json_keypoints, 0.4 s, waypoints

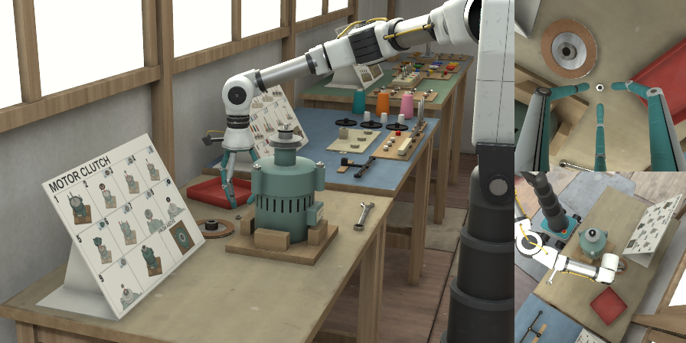R 637 -316 52, 0 0 -100, -3 -100 0, 49, tips 0 -31 199, 28 16 199, -25 15 200. Base. Camera 59 1417 696, 28 -91 -29, -96 -29 1
{"arm": {"points": [637.2, -316.1, 171.6, 638.3, -281.7, 51.6, 635.9, -350.3, 51.6], "thumb": [0.0, -31.1, 199.3], "index": [27.6, 15.9, 199.1], "middle": [-25.4, 14.7, 199.7]}, "base": [0.0, 0.0, 0.000]}

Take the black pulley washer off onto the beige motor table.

{"arm": {"points": [596.9, -286.0, 335.7, 607.6, -253.7, 215.6, 585.8, -318.6, 215.7], "thumb": [0.0, -31.1, 199.1], "index": [26.6, 14.9, 199.1], "middle": [-25.7, 15.1, 199.9]}, "base": [0.0, -0.1, 0.000]}
